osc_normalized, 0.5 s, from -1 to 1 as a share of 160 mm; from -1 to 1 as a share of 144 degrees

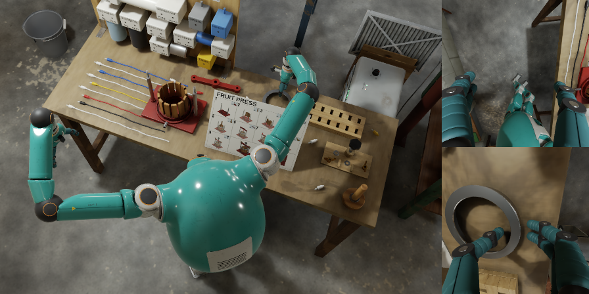R 479 -546 30, -13 11 -99, 75 -64 -17, 38, tips 0 -28 145, 12 27 147, -12 27 147. L 361 469 315, 1 0 -100, 64 -77 1, 126, tips 0 75 145, 12 -74 147, -12 -74 147. Base. Camera -491 189 1771, 40 -18 -90, -35 -94 3

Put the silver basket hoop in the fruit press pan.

[0.004, -0.002, -0.067, 0.000, 0.000, 0.000, 0.47, 0.000, 0.026, 0.000, 0.000, -0.031, -0.002, 0.000, -0.031, -0.003, 0.000, 0.000, 0.000, 0.000, 0.000, 0.000, -1.00, 0.000, 0.000, 0.000, 0.000, 0.000, 0.000, 0.000, 0.000, 0.000, 0.000, 0.000, 0.000]
